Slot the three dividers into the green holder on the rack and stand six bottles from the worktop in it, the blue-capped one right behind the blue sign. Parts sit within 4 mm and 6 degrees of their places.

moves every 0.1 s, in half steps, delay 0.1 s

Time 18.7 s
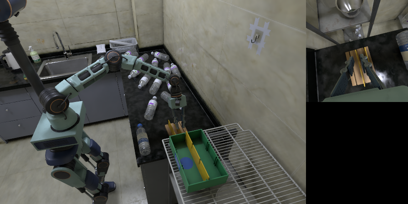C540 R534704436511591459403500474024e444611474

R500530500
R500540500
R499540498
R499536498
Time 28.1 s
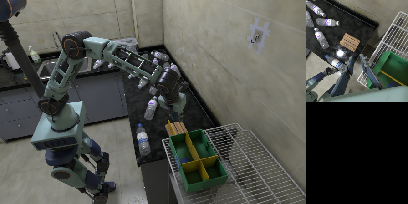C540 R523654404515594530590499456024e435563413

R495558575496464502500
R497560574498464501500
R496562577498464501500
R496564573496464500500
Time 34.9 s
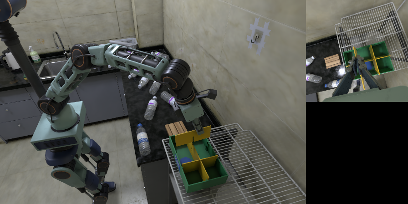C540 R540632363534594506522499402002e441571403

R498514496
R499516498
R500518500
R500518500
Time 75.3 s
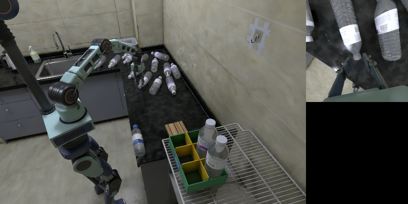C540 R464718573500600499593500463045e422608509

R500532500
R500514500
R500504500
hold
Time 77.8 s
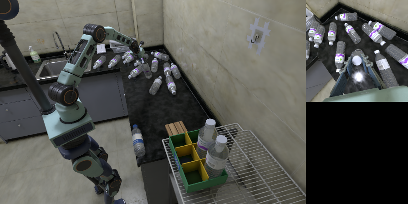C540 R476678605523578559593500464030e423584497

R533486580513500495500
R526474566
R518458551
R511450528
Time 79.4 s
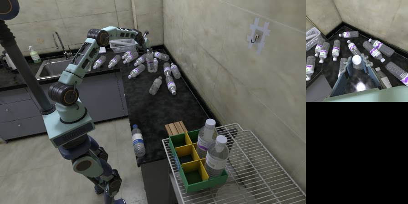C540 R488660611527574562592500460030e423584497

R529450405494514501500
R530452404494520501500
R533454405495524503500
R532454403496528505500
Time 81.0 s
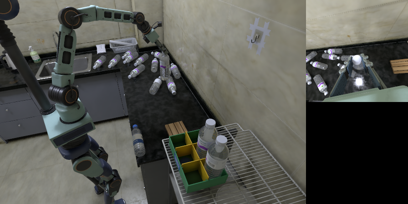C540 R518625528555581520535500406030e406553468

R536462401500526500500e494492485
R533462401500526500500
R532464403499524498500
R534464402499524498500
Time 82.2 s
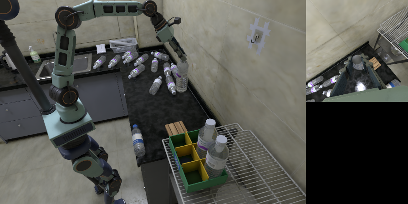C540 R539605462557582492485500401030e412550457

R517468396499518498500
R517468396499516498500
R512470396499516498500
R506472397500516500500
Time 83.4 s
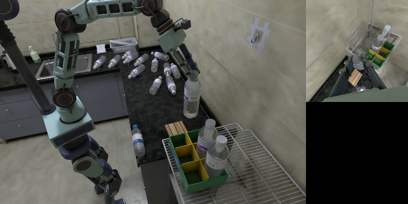C540 R535589393551582473454500411030e419550441

R460480404499510498500
R459484402499510498500
R459484397500508500500
R466488398500506500500
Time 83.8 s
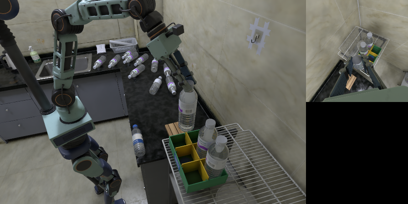C540 R527586372549582470448500414030e418549435

R472492397497506499500
R482496394497506499500
R492500396
R508508396
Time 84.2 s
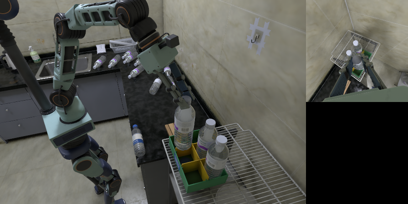C540 R523586349548582468445500416030e425552426

R517512405499502498500
R519510426
R516506453
R508500482
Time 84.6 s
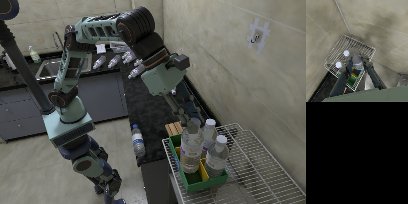C540 R527589332548582468445500417030e434560414

hold
hold
hold
hold
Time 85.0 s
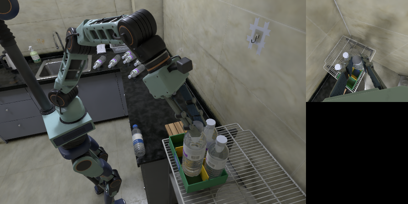C540 R527589332548581468445500417030e435560413

hold
hold
R496494502
hold
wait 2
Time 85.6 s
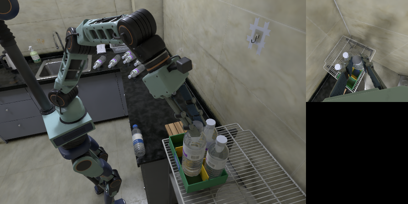C540 R527589332548581468445500417030e434560413

R509506504
R520518508
R520528508
R510532506
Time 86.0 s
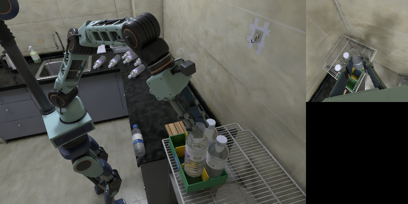C540 R530593333548581468445500417030e436561414

R500534504
R496538502
R498548501
R498556501e505502513
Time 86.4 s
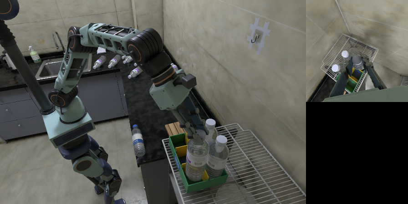C540 R531603333548581468445500417030e435560417

R498548501e507502512
R496536502
R496524502
R498516501
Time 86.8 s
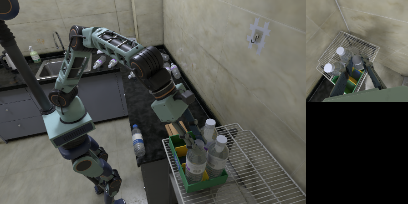C540 R530613333548581468445500417030e436560419

hold
R498504501
hold
hold
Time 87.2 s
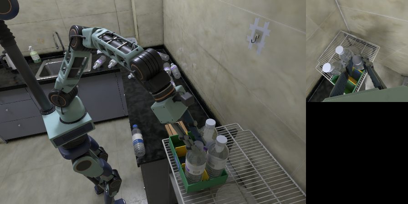C540 R530613333549581467445500417030e436560419

R500498500500500500500
hold
hold
hold
R498496501
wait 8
R498500501500500500515
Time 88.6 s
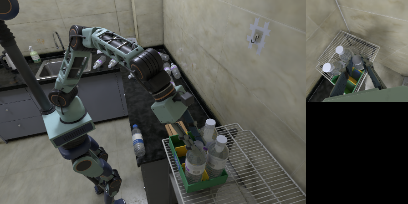C540 R530613333548581467445499417030e436560419

hold
hold
hold
hold
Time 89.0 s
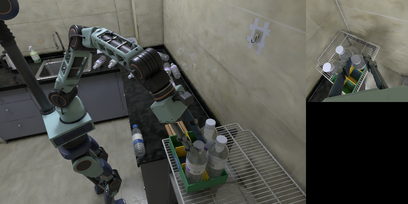C540 R530612333549581467445499417045e436560419

hold
R496494502
R487478509
R474458523503498501500
R464436542503496501500
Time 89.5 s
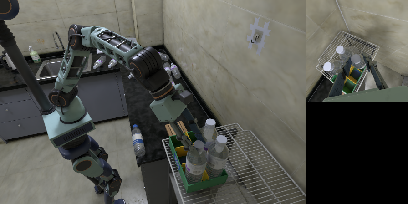C540 R528609334549581468445500417045e433558421

R464432565502490504500
R472448588505482509500
R484474597507474512500
R495498596506468515500
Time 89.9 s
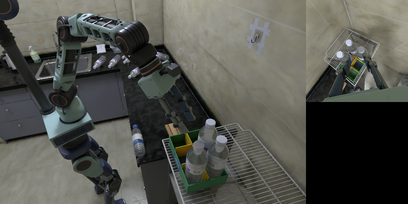C540 R521597350548584475453500412045e423551426

R499514591506464515500
R501524586507464517500
R499532580504466516500
R500538577504466516500
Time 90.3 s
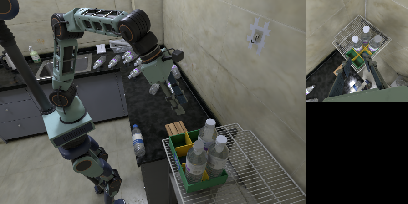C540 R521600369543590490478500403045e421550428

R498542576504464516500
R495548571501464515500
R491552568501464515500
R489554569500464516500
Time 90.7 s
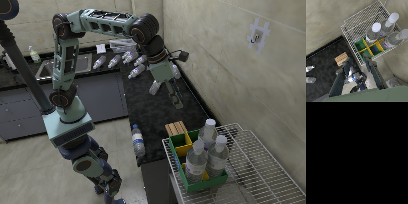C540 R520610385533594501504500400045e422551429

R488556563499466514500
R486560562497464515500
R483560561496464514500
R479562559496464514500
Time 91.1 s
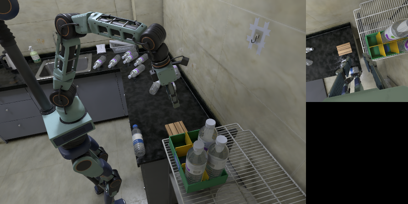C540 R517623399521597507531500405045e423551432

R476562556495464512500e505504522
R472562554493466513500e503502523
R470562555493466513500
R468564551492464511500
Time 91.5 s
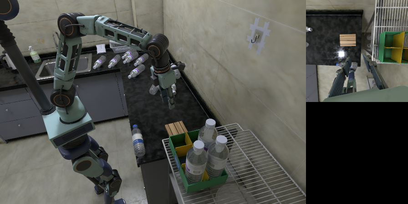C540 R512636411510599506555500416045e424552436

R464566551492464511500
R461564550491464509500
R460562549490466507500
R455562547490464507500
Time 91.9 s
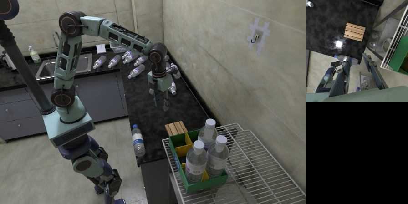C540 R504651422501600501576500435045e423551440

R454562545490464507500
R453560543490466507500
R449560545489464506500
R447560544488464504500
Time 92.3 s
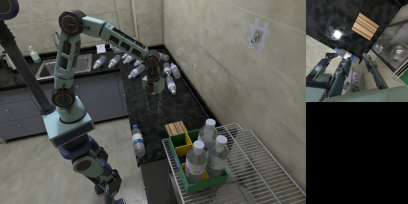C540 R494665432497600493590500457045e420551444

R446560543488464504500
R443562542488464504500
R443560542490464503500
R442558540489464501500
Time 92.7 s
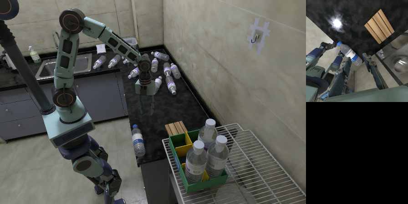C540 R482678442497599484599500484045e418551450

R439562539489466501500
R436570541491466500500
R439576539493470499500
R445582536494478501500
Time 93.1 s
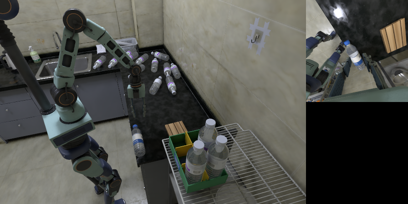C540 R469693451502597476599500510045e418554459

R454580529496484500500
R474566516e520536555
R488544507
R496520502
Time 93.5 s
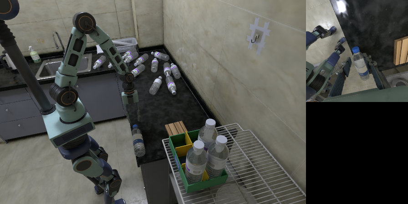C540 R461708456505596473598500520045e423561471

hold
R500500500
R500500500
hold
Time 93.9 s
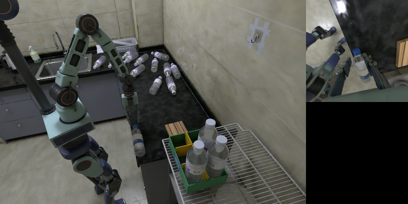C540 R461710456505596474598500520045e423562471

hold
R502500499500498500500
hold
hold
hold
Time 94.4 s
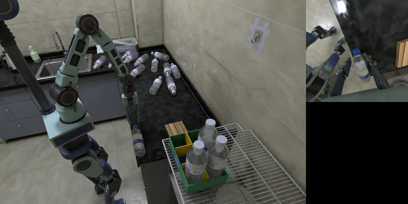C540 R461710456505596474598500521045e424562471

R500518500
R502538499502498499500
R502552499
R501556497
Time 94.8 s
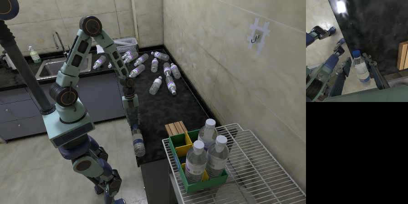C540 R461717456506597475598500522045e428567475

R499546498
R500532500
R500516500
hold
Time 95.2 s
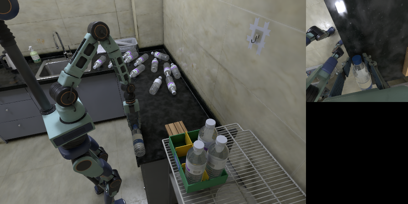C540 R461725456506597475598500522045e433573478

hold
R500500500500500500482
hold
hold
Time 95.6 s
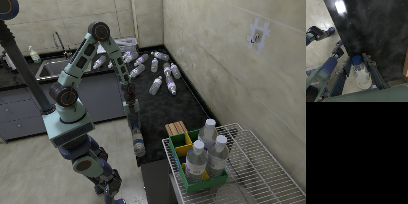C540 R461725456506597475598500522031e433573478

hold
R500496500
R501478497501498502496
R502456490505498502500
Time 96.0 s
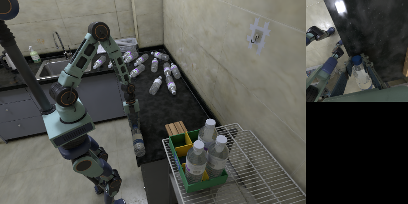C540 R461723455505597475598500522030e432571477

R505430479513500502500
R508410468521500505505
R512410459523500506500e469428358
R512420455523498506500e462446373
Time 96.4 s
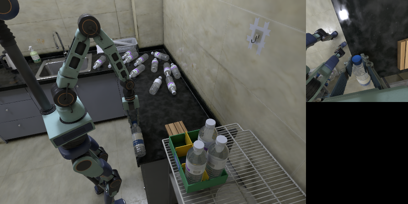C540 R463706449503599489598500522030e427556451

R513428452523498506500e458460387
R514432445523500506500e455472404
R515436440523500506500e458480425
R520436428526498506500e466488437
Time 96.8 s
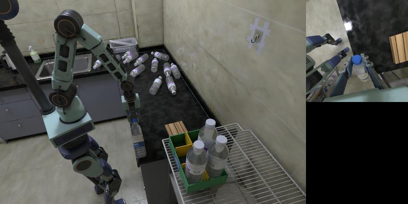C540 R465691438498600508597500522030e418549429

R523438415528498506500
R524448405530500505500
R524460401528500506500
R526472396525500505500
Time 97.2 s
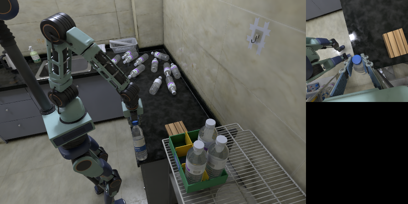C540 R470680418492595532597500523030e418550415

R526482396522500504500
R522488402513500502500
R518484415
R515460435500500500500
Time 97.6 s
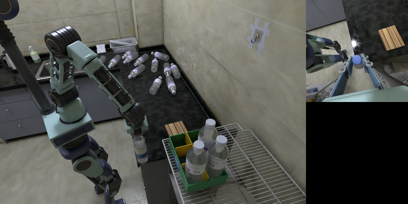C540 R474676397490590543597500523030e424557402

R511434453500502500500
R511412465504506500500
R509398470512512501500
R513400468517522502500
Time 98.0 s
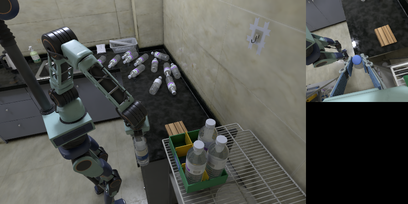C540 R477659388491588547598500519030e421556401

R514410463517530502500
R517418459513536500500
R517426459511538499500
R518430457506536499500
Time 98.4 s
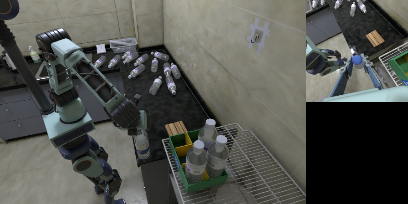C540 R480641380504582556600500493030e417555398

R518432454503536501500
R518434454500538500500
R518434454502540499500
R517436452502538499500
